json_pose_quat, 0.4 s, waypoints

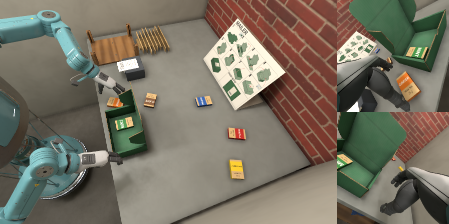R 577 -217 918, 17 2 -98, 98 11 17, 66, tips 15 6 124, 22 87 125, 4 87 125. L 562 148 867, 0 0 -100, -97 26 0, 96, tips 15 13 123, 21 -106 124, 4 -106 125. Base. Camera 757 -407 1617, 10 49 -87, 99 -11 5
{"right": {"position": [0.577, -0.217, 0.918], "rotation": [0.057, 0.665, 0.742, 0.066], "gripper": 0.066, "thumb": [0.015, 0.006, 0.124], "index": [0.022, 0.087, 0.125], "middle": [0.004, 0.087, 0.125]}, "left": {"position": [0.562, 0.148, 0.867], "rotation": [0.002, 0.609, -0.793, -0.001], "gripper": 0.096, "thumb": [0.015, 0.013, 0.123], "index": [0.021, -0.106, 0.124], "middle": [0.004, -0.106, 0.125]}, "base": [0.000, 0.000, 0.000]}

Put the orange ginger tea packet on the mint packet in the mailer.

{"right": {"gripper": 0.067, "index": [0.022, 0.088, 0.125], "middle": [0.004, 0.088, 0.125]}, "left": {"position": [0.565, 0.143, 0.798], "rotation": [0.000, 0.610, -0.793, 0.000]}}
